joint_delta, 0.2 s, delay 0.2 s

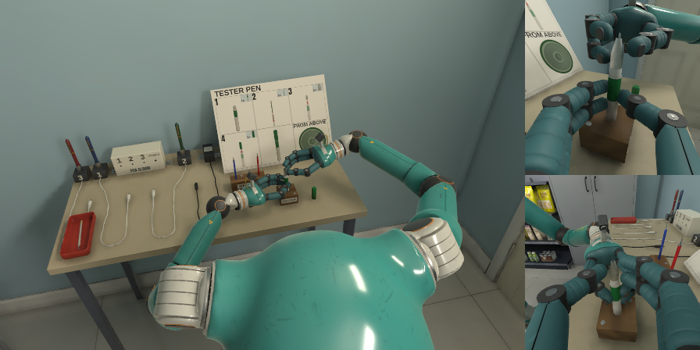R joints 77 54 -41 75 -35 69 -171, 566 -69 126, -14 97 -18, 99 14 1, 14, tips 0 -15 146, 12 15 146, -12 16 146. L joints 53 28 -22 98 -88 38 -141, 566 -50 71, 34 -94 -5, -94 -34 0, 7, tips 0 13 145, 12 -10 147, -12 -11 146. Torso joints 388. Base. Camera -361 136 863, 78 -10 -62, -17 -98 -6

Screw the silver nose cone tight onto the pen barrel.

R494492507503492496504487t500508500i500492500m500497500 L497501501500503501497493t500466477i500530483m500528484 T501 B500500500
